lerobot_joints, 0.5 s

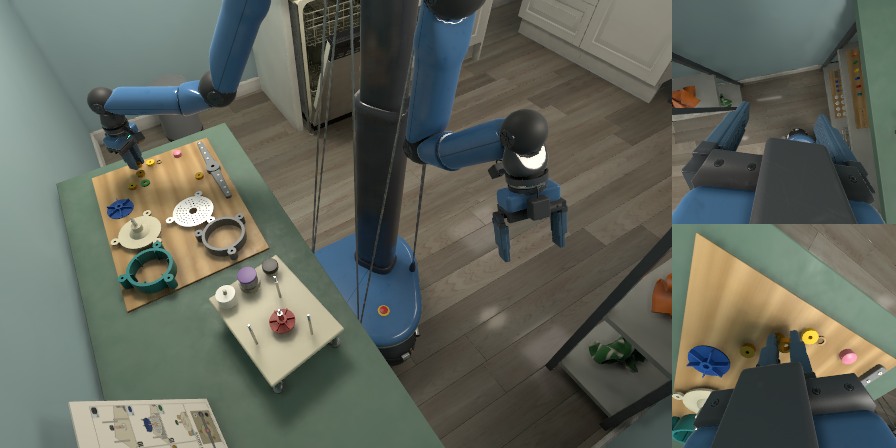R joints 58 20 72 0 -92 21, 336 -623 49, 0 0 -100, -98 -20 0, 19. L joints 58 -9 145 0 -109 -18, 254 496 267, 24 40 -88, 66 -73 -15, 94. Torso joints 839. Base. Camera 838 447 930, -52 -35 -78, -52 86 -4
{"right_j1.pos": 57.9, "right_j2.pos": 20.4, "right_j3.pos": 72.1, "right_j4.pos": 0.0, "right_j5.pos": -92.2, "right_j6.pos": 20.8, "right_grip.pos": 20, "left_j1.pos": 58.1, "left_j2.pos": -8.8, "left_j3.pos": 145.4, "left_j4.pos": -0.2, "left_j5.pos": -108.7, "left_j6.pos": -18.1, "left_grip.pos": 100, "t1.pos": 839.1, "forward.pos": 0.0, "left.pos": 0.0, "turn_left.pos": 0.0}

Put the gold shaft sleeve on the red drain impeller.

{"right_j1.pos": 44.9, "right_j2.pos": 9.1, "right_j3.pos": 91.8, "right_j4.pos": 0.2, "right_j5.pos": -101.0, "right_j6.pos": 26.1, "right_grip.pos": 0, "left_j1.pos": 58.2, "left_j2.pos": -8.9, "left_j3.pos": 145.5, "left_j4.pos": -0.2, "left_j5.pos": -108.7, "left_j6.pos": -18.1, "left_grip.pos": 100, "t1.pos": 839.2, "forward.pos": -0.1, "left.pos": -0.1, "turn_left.pos": 0.0}
